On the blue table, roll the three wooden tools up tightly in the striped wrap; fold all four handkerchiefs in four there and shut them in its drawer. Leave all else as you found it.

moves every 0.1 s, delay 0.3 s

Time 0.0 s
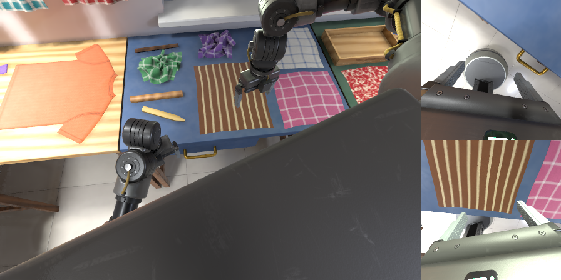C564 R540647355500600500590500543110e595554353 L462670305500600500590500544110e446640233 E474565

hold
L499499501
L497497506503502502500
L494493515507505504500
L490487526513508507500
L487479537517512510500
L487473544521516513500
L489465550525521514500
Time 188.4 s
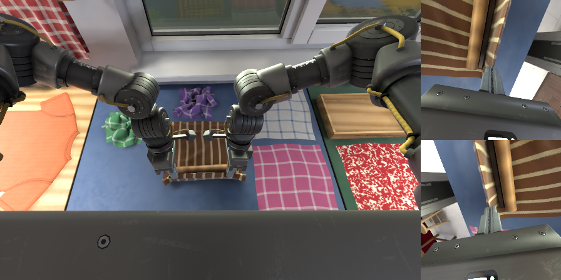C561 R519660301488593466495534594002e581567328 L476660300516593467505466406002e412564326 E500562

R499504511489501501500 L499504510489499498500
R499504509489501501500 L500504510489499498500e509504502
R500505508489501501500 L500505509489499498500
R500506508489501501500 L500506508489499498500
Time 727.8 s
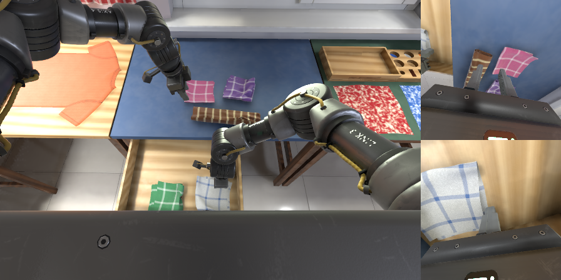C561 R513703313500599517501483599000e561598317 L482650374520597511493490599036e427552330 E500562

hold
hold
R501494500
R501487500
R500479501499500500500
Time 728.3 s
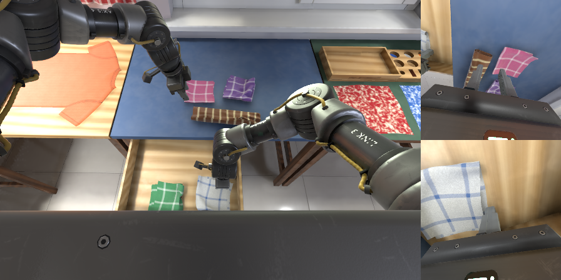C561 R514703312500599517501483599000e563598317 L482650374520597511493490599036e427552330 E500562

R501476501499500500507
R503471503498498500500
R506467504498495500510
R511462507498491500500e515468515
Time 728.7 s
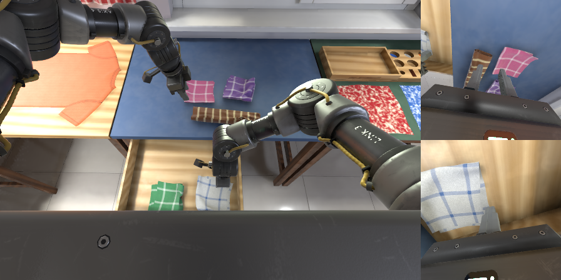C561 R514697312500599516501484599000e563596318 L482650374520597511493490599036e427552330 E500562

R515458509497487500505e521462516
R519457511496484500500e527460514
R521458512496483501505e531459511
R522462513496482501500e532463507
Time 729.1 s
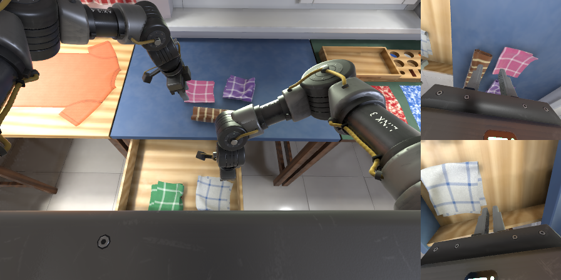C561 R517684314498599514493486599015e568587323 L482650374520597511493490599036e427552330 E500562

R521467513496482500500
R521473513496481499500
R521478514497480499504
R522483515499480499500
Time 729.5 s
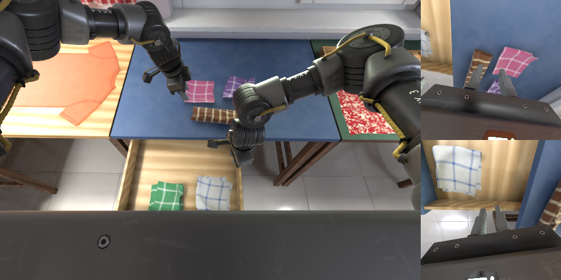C561 R525668319495600508470491595020e579571328 L482650374520597511493490599036e427552330 E500562

R522486514500480498500
R522487514500479498500
R521488514499479498504
R521489515499480498500
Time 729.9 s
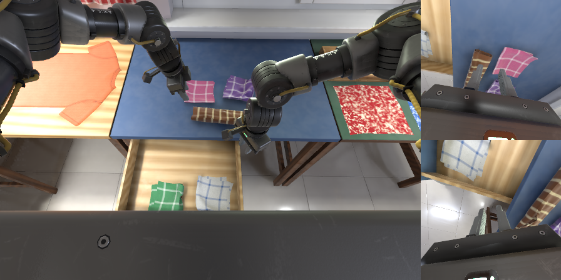C561 R534659325494600504445494583024e590561328 L482650374520597511493490599036e427552330 E500562

R521490515499480498500e513483497
R521490515500480498500e511484497
R521490515500479498504e510484498
R521491514500479498500
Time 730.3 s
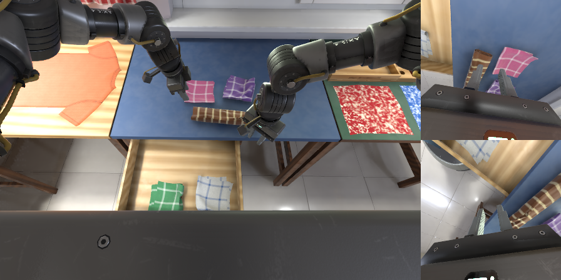C561 R542655331496600502424496565028e596555327 L482650374520597511493490599036e427552330 E500562

R520491514499480498500
R518492512499483498500
R514494509500487499500
R508497504500493499500
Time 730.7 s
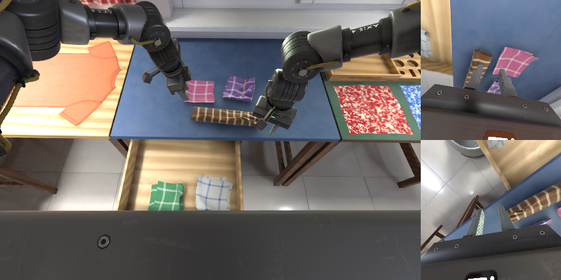C561 R551651336498600500408498540032e601549325 L482650374520597511493490599036e427552330 E500562

R503499502500497500503
hold
hold
hold
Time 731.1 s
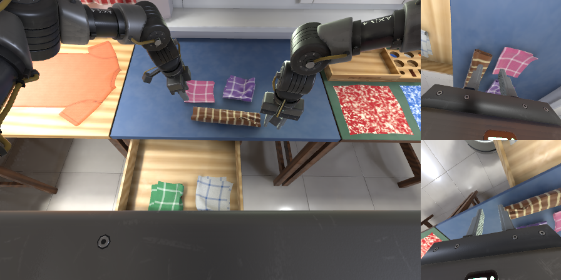C561 R555649339500600500403500526032e604546324 L482650374520597511493490599036e427552330 E500562

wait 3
R499499500
Re499500500 Le499501500
R500499500e500501499 Le498504500
Re501503499 Le496505500
Re502503498 Le496504500
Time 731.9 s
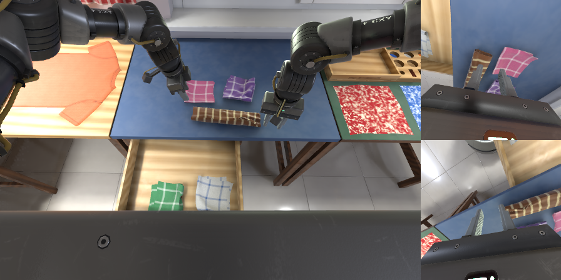C561 R555649340500600500403500525035e604546324 L482650374520597511493490599036e427552330 E500562

Re502505498 L500498500e497504499
R500499499e502506498 Le496505499
Re502505498 Le497504499
Re501505498 Le498506499
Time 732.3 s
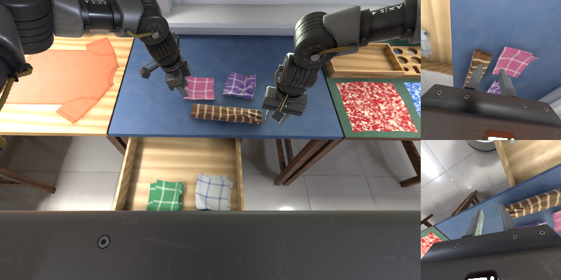C561 R555643340500600500403500525035e604540324 L482644374520597511493490599036e426547330 E500562

Re501505498 Le498506498
Re501505497 Le498506499
Re501506497 Le498506498
R500500500e501506496 Le498506498
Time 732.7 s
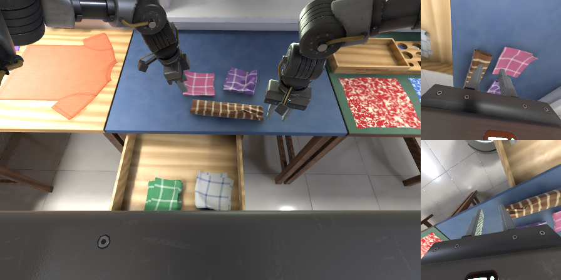C561 R555636340500600500403500525035e605536323 L482637374520597511493490599036e425543330 E500562

Re501507496 L500500500e498507498
Re501507496 Le498508498
Re501507496 L500500500e498507498
Re501507496 Le499507498
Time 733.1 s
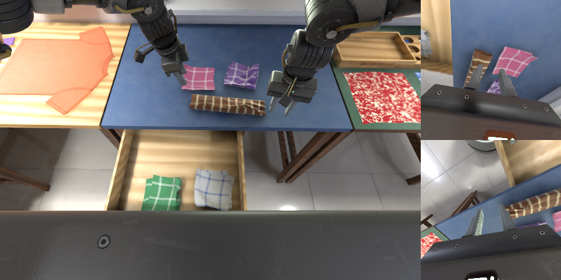C561 R555628340500600500403500525035e606530321 L482629374520597511493490599036e424537329 E500562

R500501500e501506496 Le499506497
Re500505497 Le499505498
Re500504498 L500500500e500504499
hold
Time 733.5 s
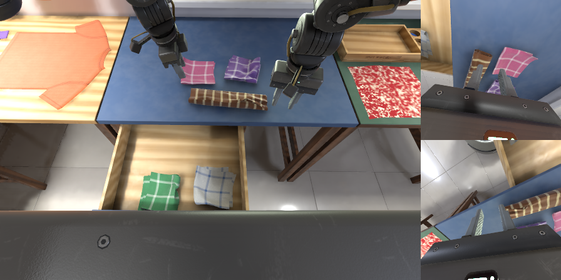C561 R555620340500600500403500525035e607525320 L482621374520597511493490599036e423533328 E500562

hold
hold
L504507506
L509513513499501500500
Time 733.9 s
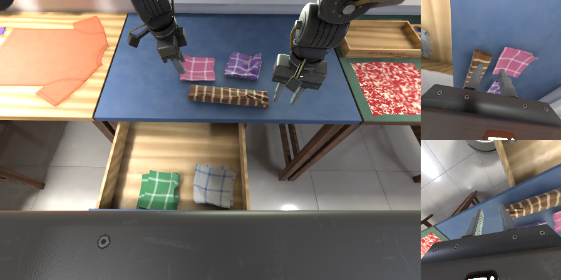C561 R555617340500600500403500525035e607523319 L482617374520597511493490599036e423531328 E500562

L513518518498503501500
L514518520498503501500
L513519519499503501500
L511519516499502500500
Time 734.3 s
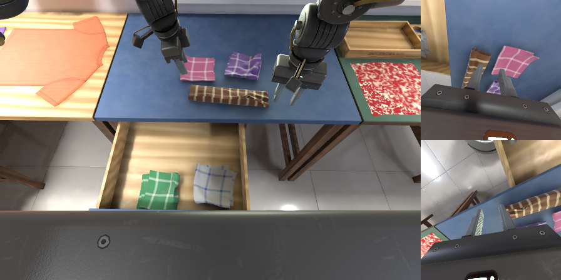C561 R555617340500600500403500525035e607523319 L484621377520598510494491599036e426533329 E500562

L508520512499502500500
L506521510
L505522508499501500500
L505521507
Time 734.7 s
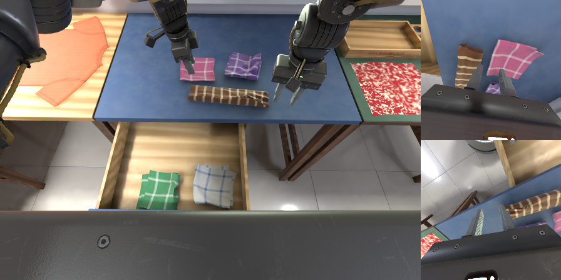C561 R555617340500600500403500525035e607523319 L489628384519598507498494600036e439539330 E500562

L504518505499501500500
L503514504
L501508502
hold
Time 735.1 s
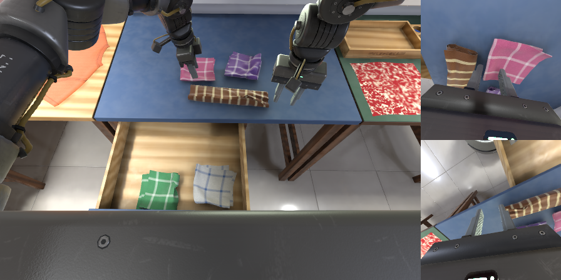C561 R555617340500600500403500525035e607523319 L491637387519598505499495600036e448547330 E500562

hold
hold
L500503500
L500507500
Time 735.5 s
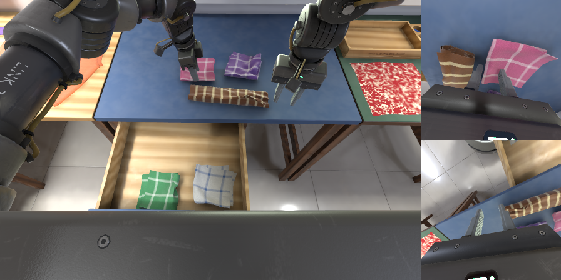C561 R555617340500600500403500525035e607523319 L491640388519598504500496600036e452551330 E500562

L500509500
L500507500
L500506499
L500507499
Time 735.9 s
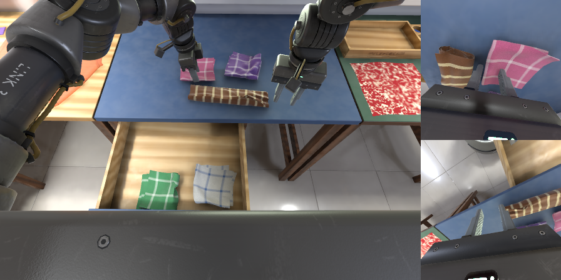C561 R555617340500600500403500525035e607523319 L491641388519598504500496600036e452552330 E500562

L500507500
L500506500500500500497
L500503501
L500501501500500500495
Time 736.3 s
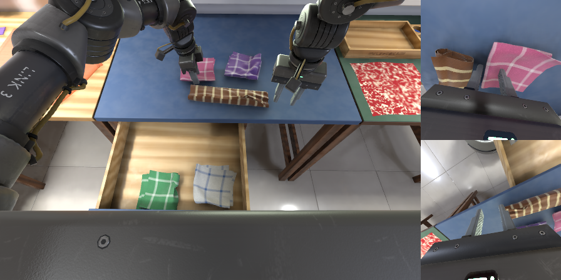C561 R555617340500600500403500525035e607523319 L491644388519598504499496600036e453554330 E500562

L500501502
L500501502500500500495
L500501502
L500501502500500500496
